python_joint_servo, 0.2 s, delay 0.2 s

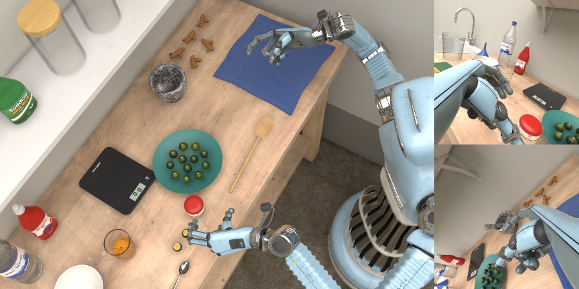R joints -9 54 75 138 76 -78 114, 402 -425 236, 73 67 -9, 61 -72 -33, 28, tips 17 58 127, 25 146 127, 6 59 81, -9 50 76, -16 59 113. L joints 70 53 -44 108 32 -51 110, 687 4 131, 18 -81 -56, -98 -17 -7, 91, tips 15 -14 123, 25 -120 127, 6 -124 127, -9 -57 64, -14 -57 108. Torso joints 277. Camera 593 457 1476, 1 -45 -89, -97 21 -12
right.servo_j([-0.161, 0.935, 1.306, 2.406, 1.331, -1.369, 1.985])
right.gripper.move(0.028)
right.move_thumb(0.017, 0.058, 0.127)
right.move_index(0.025, 0.146, 0.127)
right.move_middle(0.006, 0.059, 0.081)
right.move_ring(-0.009, 0.050, 0.076)
right.move_little(-0.016, 0.059, 0.113)
left.servo_j([1.214, 0.924, -0.771, 1.880, 0.564, -0.893, 1.913])
left.gripper.move(0.091)
left.move_thumb(0.015, -0.014, 0.123)
left.move_index(0.025, -0.120, 0.127)
left.move_middle(0.006, -0.124, 0.127)
left.move_ring(-0.009, -0.057, 0.064)
left.move_little(-0.014, -0.057, 0.108)
torso.move(0.277)

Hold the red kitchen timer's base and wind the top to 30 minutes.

right.servo_j([-0.161, 0.935, 1.309, 2.404, 1.334, -1.370, 1.984])
right.gripper.move(0.027)
right.move_thumb(0.016, 0.060, 0.127)
right.move_middle(0.006, 0.058, 0.075)
right.move_ring(-0.009, 0.052, 0.070)
right.move_little(-0.013, 0.058, 0.110)
left.servo_j([1.240, 0.910, -0.795, 1.874, 0.599, -0.926, 1.925])
left.move_index(0.025, -0.121, 0.127)
left.move_ring(-0.010, -0.058, 0.063)
left.move_little(-0.013, -0.054, 0.104)
